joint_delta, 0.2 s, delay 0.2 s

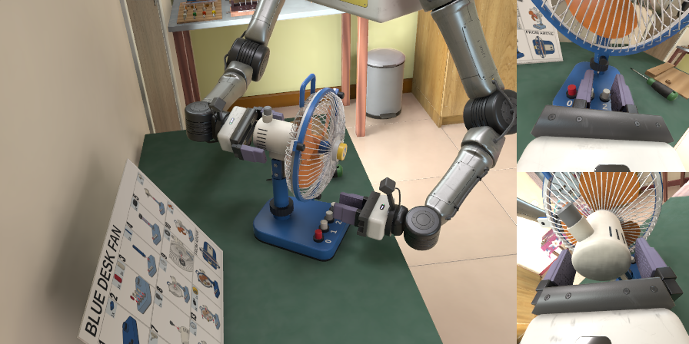R joints 39 -10 -41 56 104 -81 113, 457 199 239, -51 86 -7, 82 46 -34, 94. L joints -13 30 5 79 134 -73 68, 375 343 95, 50 -86 7, -86 -50 0, 30. Torso joints 464. Base. Camera 983 1041 812, -42 -72 -55, -83 55 -9

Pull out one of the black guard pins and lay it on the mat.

R494484493498490514501460 L505496495506495509504500 B500500500
